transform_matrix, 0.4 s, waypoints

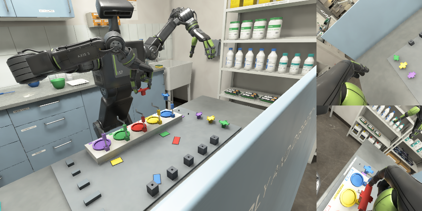R 380 -100 209, 1 2 -100, 0 100 2, 36, tips 15 13 124, 15 81 125, 6 45 63, -10 42 56, -22 42 51. L 414 258 301, 0 0 -100, -100 0 0, 96, tips 15 12 123, 21 -106 124, 4 -106 125, -13 -107 122, -28 -104 102. Base. Camera 961 -512 423, -70 59 -39, 66 75 -6
right matrix: -1.000 -0.002 0.007 0.380 -0.002 1.000 0.022 -0.100 -0.007 0.022 -1.000 0.209; gripper: 0.036; thumb: 0.015 0.013 0.124; index: 0.015 0.081 0.125; middle: 0.006 0.045 0.063; ring: -0.010 0.042 0.056; little: -0.022 0.042 0.051
left matrix: 0.001 -1.000 0.000 0.414 -1.000 -0.001 -0.002 0.258 0.002 0.000 -1.000 0.301; gripper: 0.096; thumb: 0.015 0.012 0.123; index: 0.021 -0.106 0.124; middle: 0.004 -0.106 0.125; ring: -0.013 -0.107 0.122; little: -0.028 -0.104 0.102
base: 0.000 0.000 0.000

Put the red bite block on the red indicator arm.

right matrix: -1.000 -0.004 0.002 0.384 -0.004 1.000 0.025 -0.149 -0.002 0.025 -1.000 0.180; gripper: 0.020; thumb: 0.016 0.028 0.122; index: 0.016 0.067 0.124; middle: 0.006 0.045 0.062; ring: -0.010 0.041 0.057; little: -0.022 0.042 0.050
left matrix: 0.002 -1.000 0.000 0.414 -1.000 -0.002 -0.001 0.258 0.001 0.000 -1.000 0.300
